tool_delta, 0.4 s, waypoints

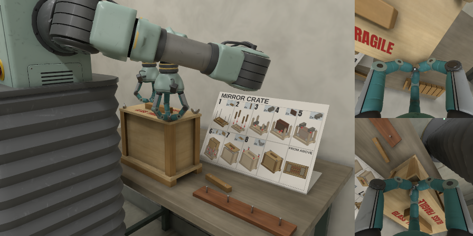R -27 233 843, 0 100 0, -95 0 32, 9, tips 0 -13 132, 11 7 130, -8 6 132. L -113 234 1107, 0 100 0, -98 0 -19, 10, tips 0 16 130, 10 -6 132, -11 -3 131. Base. Camera 1261, 0 26 97, 100 1 0

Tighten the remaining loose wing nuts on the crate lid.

R502500500500501615491t500506496i496495497m508492493 L502501499500500506490t500497498i491506493m510502494 B500500500
